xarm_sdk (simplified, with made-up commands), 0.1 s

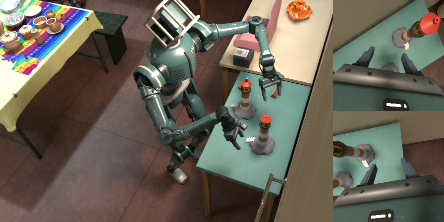R 567 -128 253, 39 15 -91, 35 -94 0, 67. L 541 209 270, 36 -19 -91, -47 -88 0, 76. Base. Camera 1083 -965 1713, -50 40 -77, 73 67 -13
right.set_servo_cartesian([567.1, -128.3, 253.4, -180.0, -24.9, 20.7])
right.set_gripper_position(518)
left.set_servo_cartesian([541.3, 208.7, 269.9, -179.9, -24.0, -27.9])
left.set_gripper_position(587)
base.move(0.0, 0.0, 0.0)

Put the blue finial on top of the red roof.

right.set_servo_cartesian([567.0, -128.3, 253.3, -180.0, -24.9, 20.7])
left.set_servo_cartesian([517.4, 254.2, 249.9, -180.1, -23.6, -26.3])
base.move(0.0, -0.1, 0.0)
